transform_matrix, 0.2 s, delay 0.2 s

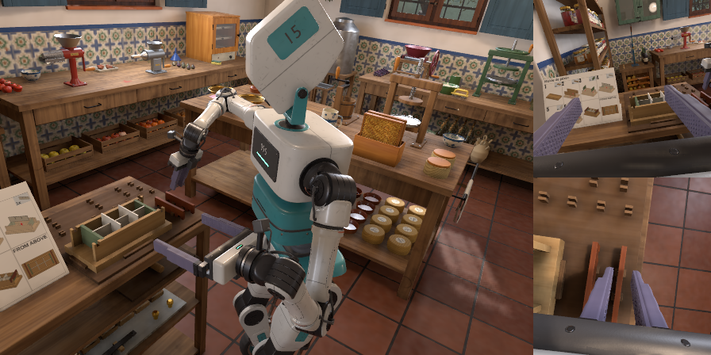R 340 -383 107, 20 -28 -94, -81 -59 0, 28. L 420 257 349, 56 -82 -9, -82 -57 -2, 128. Base. Camera 539 938 853, -36 -81 -46, -93 35 10
right matrix: 0.553 -0.809 0.199 0.340 -0.759 -0.588 -0.279 -0.383 0.343 0.003 -0.939 0.107; gripper: 0.028
left matrix: 0.039 -0.825 0.564 0.420 -0.085 -0.565 -0.821 0.257 0.996 -0.016 -0.092 0.349; gripper: 0.128
base: 0.000 0.000 0.000

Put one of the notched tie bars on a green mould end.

right matrix: 0.553 -0.809 0.200 0.340 -0.759 -0.588 -0.279 -0.383 0.343 0.002 -0.939 0.059
left matrix: 0.038 -0.823 0.566 0.420 -0.085 -0.567 -0.819 0.257 0.996 -0.017 -0.092 0.349
